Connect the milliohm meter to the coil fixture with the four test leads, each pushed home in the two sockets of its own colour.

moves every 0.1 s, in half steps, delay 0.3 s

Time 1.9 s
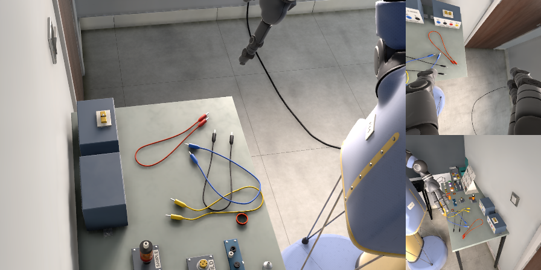C551 R539717514458584533498463593152t500408677i515590678m485590678e623616578

R502498498
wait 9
B500503504
B499512513
B497525527
R501496488 B494537540
B492547551
B491555560
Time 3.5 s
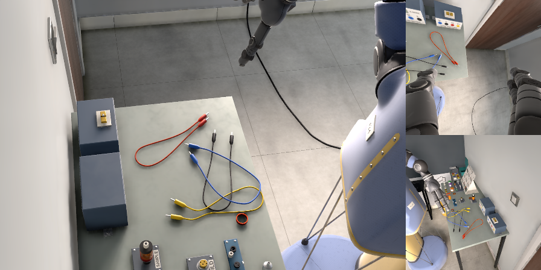C551 R538717508457585532496463593152t500408677i515590678m485590678e618615571

B490561567
B489565571
B489566572
B489564570
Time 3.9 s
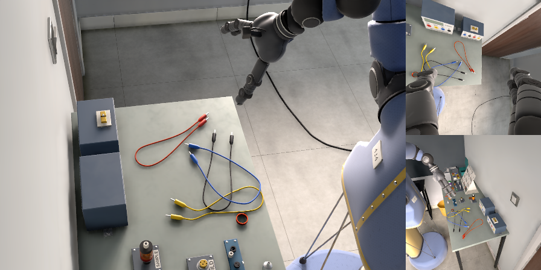C551 R532717466452584525481462591152t500408677i515590678m485590678e601615540

B490559565
B492553558
B494544548
B495533536
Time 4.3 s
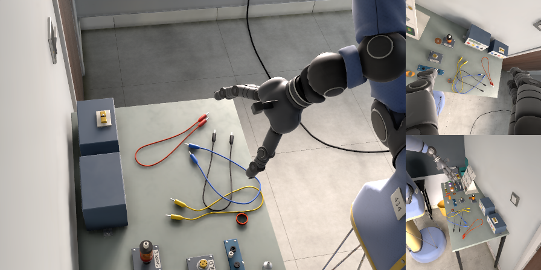C551 R534717412448584515463462585152t500408677i515590678m485590678e586616499

B497520522
B499508509
hold
hold
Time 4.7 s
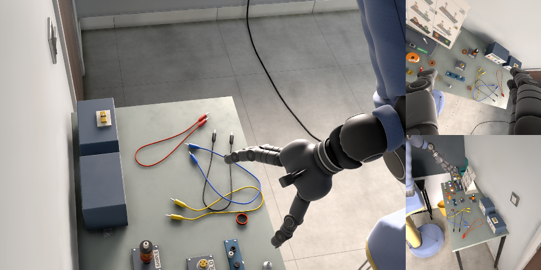C551 R541717379447584508453462580152t500408677i515590678m485590678e582616477

hold
hold
R498504504500502500500t500505500i500495500m500495500e509502514
R485514521496508500500t500512500i500488500m500488500e517504527
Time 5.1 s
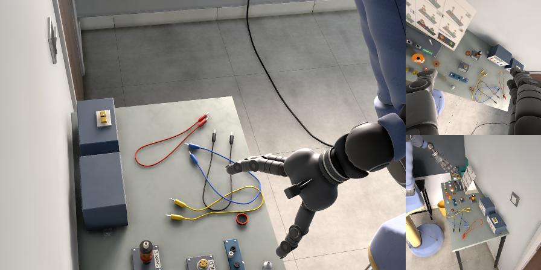C551 R541717378447584507452463579152t500408677i515590678m485590678e582616476

R470524540486520503500e500518542
R461530550478534505500t500510499i500490499m500490499e483532553
R457538558472544503500t500508499i500489499m500489499e497528554
R457540558468552506500t500507500i500489500m500489500e501530556
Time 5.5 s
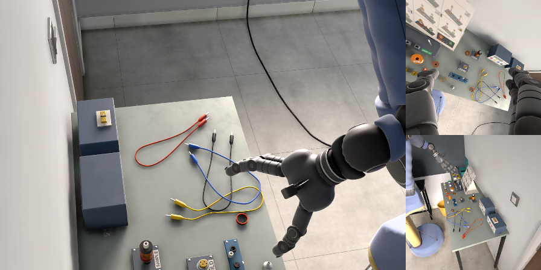C551 R539719380447584508455464582143t500416677i515582679m485582679e584616480

R461534556466556506500t500506500i500488500m500488500
R463534554466556506500t500506500i500487500m500487500
R465534554466556506500t500507500i500488500m500488500e503528550
R469534552464556508500t500508500i500488500m500488500e510524548
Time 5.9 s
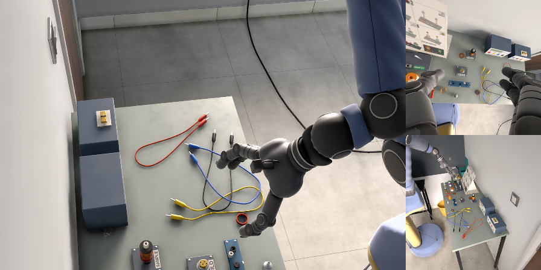C551 R529727393447585508487483598120t500426677i515569678m485569678e582623491

R475530549464558508500t500509500i500488500m500488500e497536550
R476530543468554506500t500509500i500488496m500488496e494534542
R483524527478538503500t500509500i500488491m500488491e542480502
R495512512488520503500t500510500i500487484m500487484e598424459
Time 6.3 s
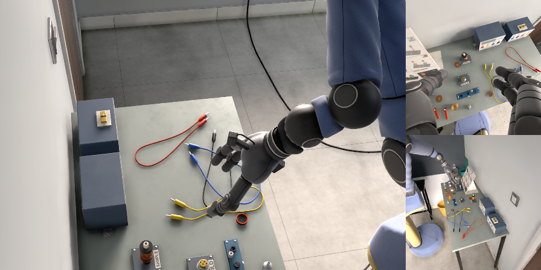C551 R521735404447584507528510596097t500435677i515554678m485554678e582630501

R502498508494512502500t500509500i500488486m500488486e613416448
R505496510494512502500t500511494i500489491m500489491e580450466
R499500512492510500500t500512489i500490497m500490497e543478488
R493506512492510500500t500512485i500494499m500494499e520492499
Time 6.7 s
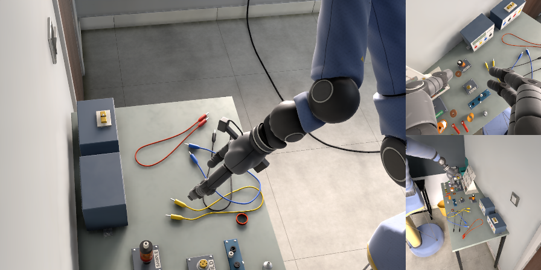C551 R517740410447585508550524583068t500446677i515537666m485537666e597618494

R495504510492510500500t500513487i500495500m500495500e508500504
R500504506494510500500t500510492i500497500m500497500e502504508
R502502506494510500500t500508497
R500502508494512502500t500505500e498506508
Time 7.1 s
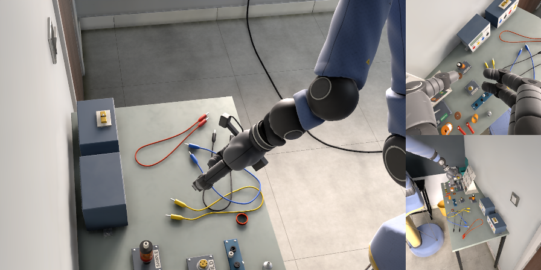C551 R516741413447585508556528578043t500462664i515527660m485527660e603615491

R495510516488522501500t500505500e497508514
R491522526478536501500e470536546
R490530537470548500500e448564577
R488534543466556500500e454564575
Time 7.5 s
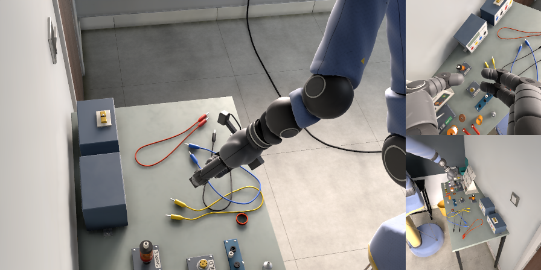C551 R515742415447585508563532571030t500471659i515524660m485524660e604615492

R490534543468558498500
R494532536468560498500
R496532534470560496500
R496534536470560494500
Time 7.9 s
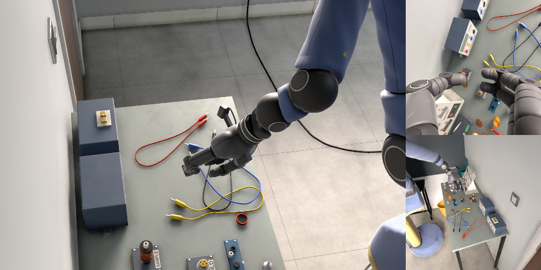C551 R512749423451587507582544535028t500474659i515524660m485524660e596626506

R496534538470562494500
R498534538472562493500
R502532534474562491500
R504530532474562491500
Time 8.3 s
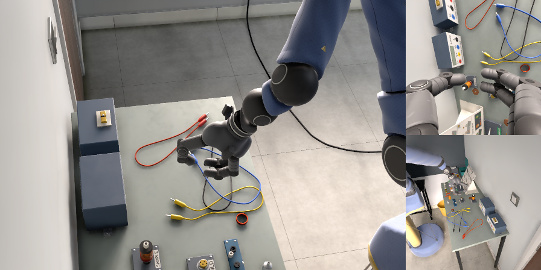C551 R511757431457590506589543486028t500474659i515524660m485524660e593635514

R504530532475564489500
R506532534477564489500
R508530534479564489500
R510528532481564489500
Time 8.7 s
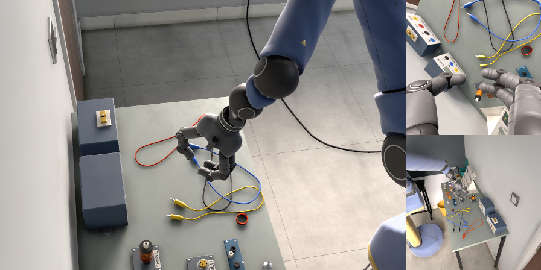C551 R511764439465594505574530440028t500474659i515524660m485524660e591643521

R510528532481566489500
R512530531483566487500e497532526
R512528533485566487500
R514528533489566487500
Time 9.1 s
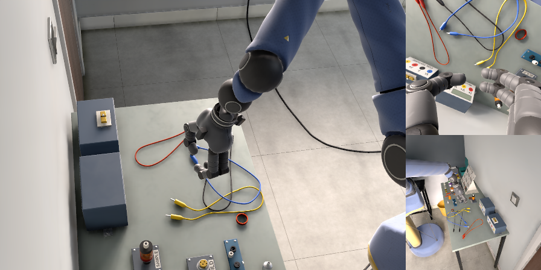C551 R512772446475597504539513409028t500474659i515524660m485524660e590650528

R512530533489566489500
R510532536491566488500
R510536538493566488500
R508540538495566488500
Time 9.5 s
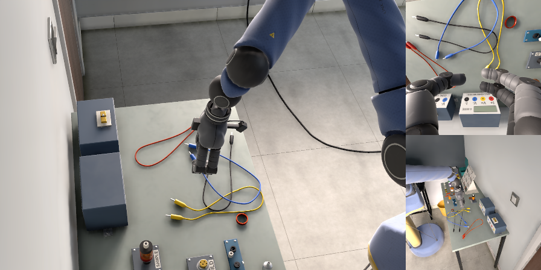C551 R514779453486599502492501400028t500474659i515524660m485524660e590656532

R508548534495566488500
R508558530497564490500
R505564522500560494500
R501564512500552496500e473546513
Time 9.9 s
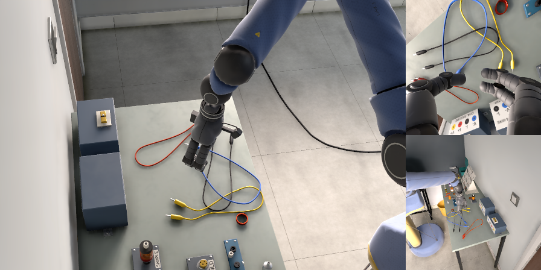C551 R516787461495600501446498416028t500474659i515524660m485524660e588664537

R498558504500542498500
R496544502500526500500
R498528502500512502500
R500512504
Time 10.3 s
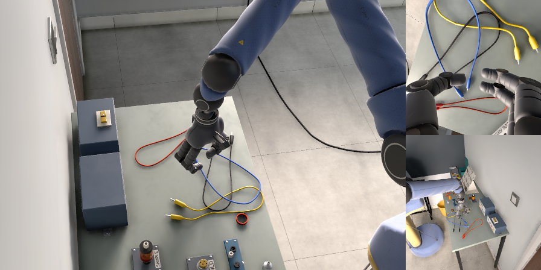C551 R516801466501600500417500445028t500474659i515524660m485524660e583673540

R502504500
hold
hold
hold
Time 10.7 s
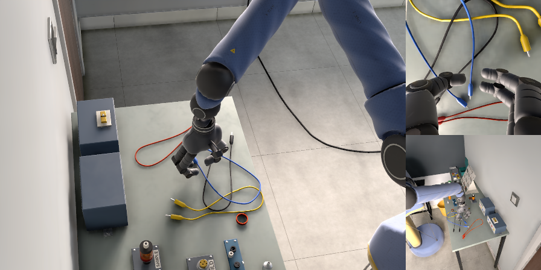C551 R515807467500600500412500453028t500474659i515524660m485524660e581677541

R502496500
hold
hold
R504494498
hold
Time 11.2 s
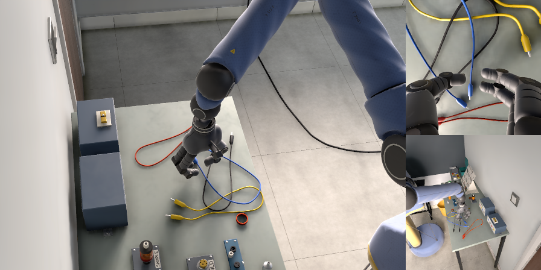C551 R515807466500600500412500452028t500474659i515524660m485524660e581677541

hold
hold
Rt500504500i500496500m500496500
R500500502500502500500
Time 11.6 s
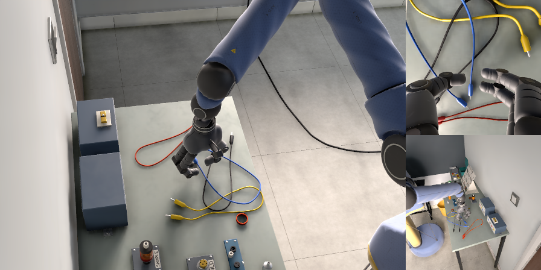C551 R515807466500600500412500452028t500474659i515524660m485524660e581676541

R500502506
R498504508t500501499i500498499m500498499
R498504508t500498500
R500504508t500501499i500498499m500498499
R500502508500502500500t500499500i500500501m500500501
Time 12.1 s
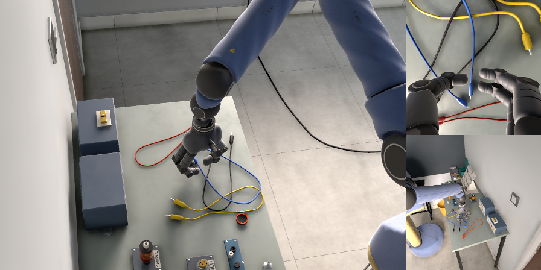C551 R515808468500600500412500453020t500478659i515520660m485520660e582677541

R498502508t500503499i500498500m500498500
R498504508t500501501i500501501m500501501
R498504508
R498504508500502500500i500501500m500501500
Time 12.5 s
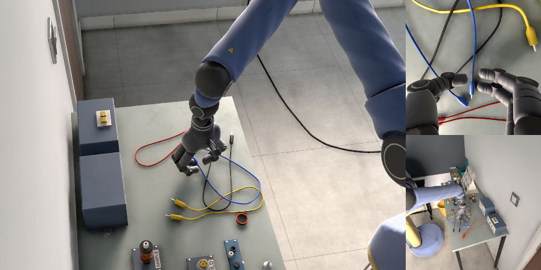C551 R514809470500600500411500454019t500478658i515519660m485519660e582678542

R498502508
R498504508
R498504506
R500506506
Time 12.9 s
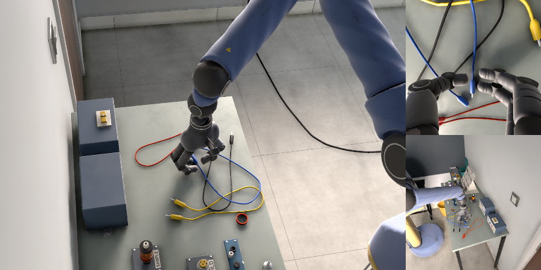C551 R514811472500600499411500454019t500478659i515520660m485520660e582678542

R500506506
R500506504
R498506504
R502496498
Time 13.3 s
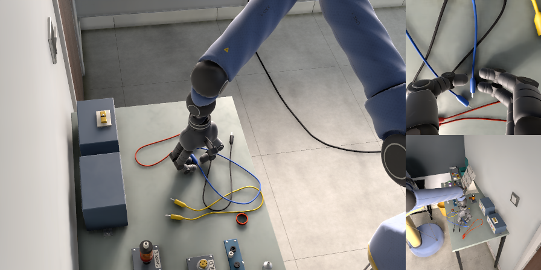C551 R513813473500600499411500454019t500478659i515520660m485520660e582679542

R504496496
hold
hold
hold
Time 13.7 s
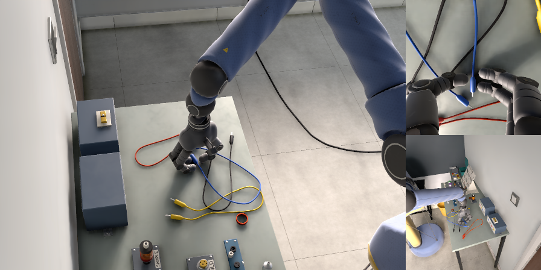C551 R513813473500600499411500454019t500479659i515520660m485520660e582679542

hold
Rt500505500i500495500m500496500
R502496498
Rt500505500m500495500
Rt500504500i500495500m500495500
Rt500503500i500495500m500495500
Rt500503500i500495500m500495500
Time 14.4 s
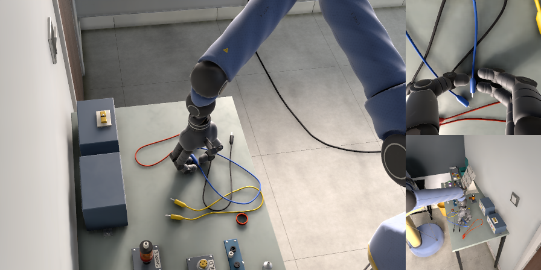C551 R513813473500600499411500454011t500483659i515516660m485517660e582679542

Rt500498500i500495500m500501500
Ri500495500
Ri500495500
Ri500495500
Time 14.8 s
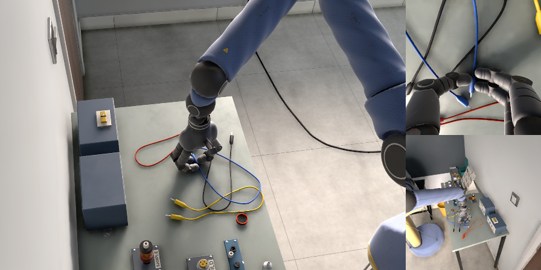C551 R513813473500600499411500454004t500485659i515511660m485513660e582679542

Rt500501500i500498500
Rt500504498i500499499m500497499
Rt500507497i500498498m500495498
Rt500505498m500496499
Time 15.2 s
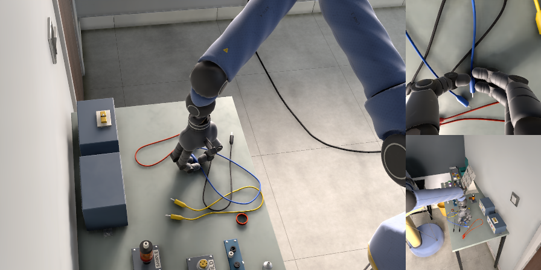C551 R513813473500600499411500454005t500483659i515506660m485515660e582679542

hold
hold
hold
hold
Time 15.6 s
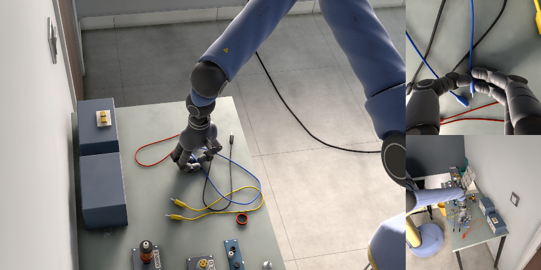C551 R513813473500600499411500454002t500486658i515506660m485514660e582679542

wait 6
R502484500
R502466500500496500500
R502442498500484500500
R500426494500472500500
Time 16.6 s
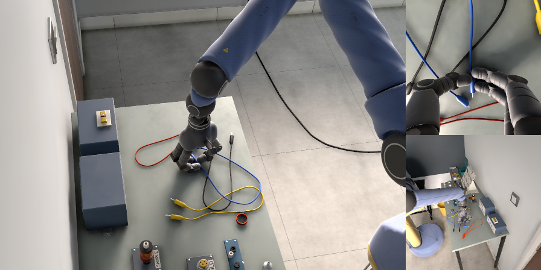C551 R513812473500600499411500454002t500486658i515506660m485514660e582679542

R489418487500460502500
R477422477502450502500e501450474
R464442468502446504500e478460465
R452464458502444504500
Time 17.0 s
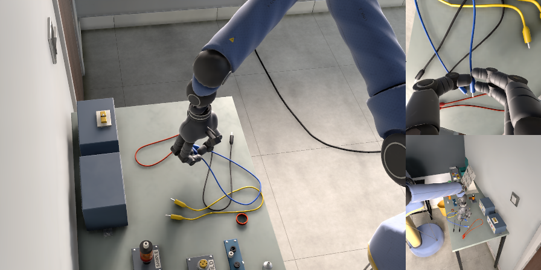C551 R512798472500600500421499439002t500486658i515506660m485514660e587670540

R446482457502444504500
R446490455502442502500
R446496455500442500500
R444500455498444498500e441482447
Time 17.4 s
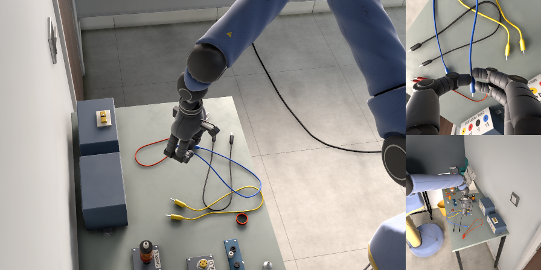C551 R502790464497600501452500412002t500486658i515506660m485514660e579662531

R440510455498446496500
R440520455498448496500
R446536465498456498500
R457544478498466500500
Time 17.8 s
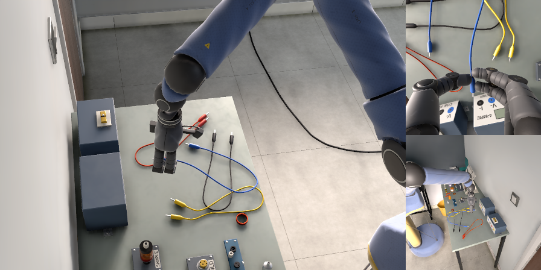C551 R489791455500600501492501400002t500486658i515506660m485514660e566657518

R467534490498480502500
R478520497498490504500
R488508499
R496502498
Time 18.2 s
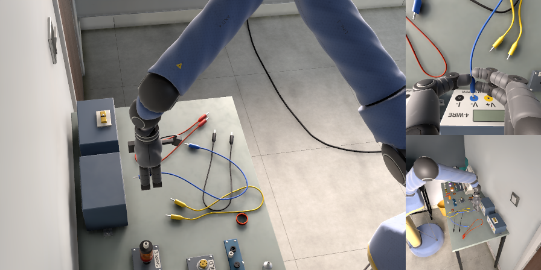C551 R479799449502600501518500402002t500486658i515506660m485514660e554658508

R498498498
hold
hold
hold
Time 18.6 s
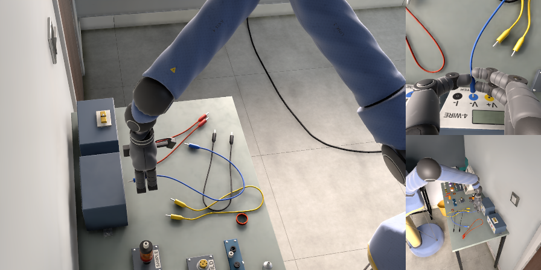C551 R477801449500600500519500402002t500486658i515506660m485514660e553659508

hold
R500506494500510500500
R497516490502518500500
R495516490502516500500
R494508492500510500500
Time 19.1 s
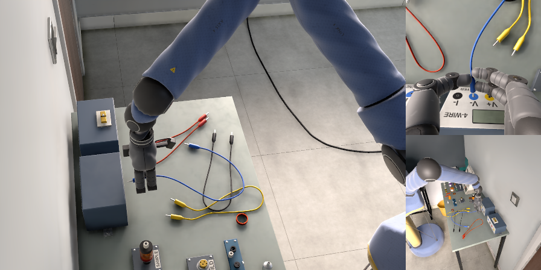C551 R476801448500600500517500401002t500486658i515506660m485514660e552660508

R492500494
R492498496
R490498497
R490496497
